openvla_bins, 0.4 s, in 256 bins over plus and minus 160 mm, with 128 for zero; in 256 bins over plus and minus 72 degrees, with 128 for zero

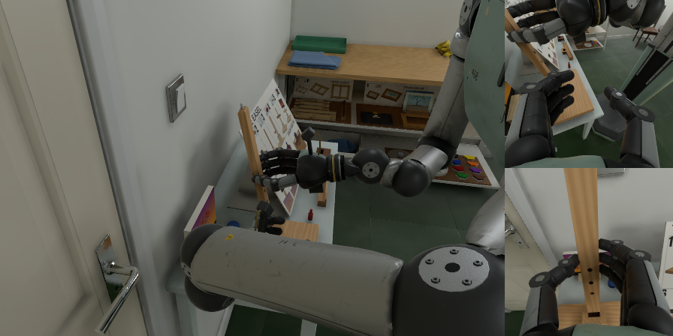R 20 12 851, -96 7 29, 21 -53 82, 24, tips 0 -21 144, 23 21 146, 0 21 146, -23 21 146. L 71 134 720, 54 -10 84, 82 30 -49, 46, tips 0 33 145, 23 -31 147, 0 -31 147, -23 -31 147. Base. Camera 727, 0 -84 -54

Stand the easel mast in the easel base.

128 131 130 129 128 128 20 128 127 128 128 127 127 128 127 127 128 127 127 128 128 128 128 128 128 93 128 128 128 128 128 128 128 128 128 128 128 128 128 128 128
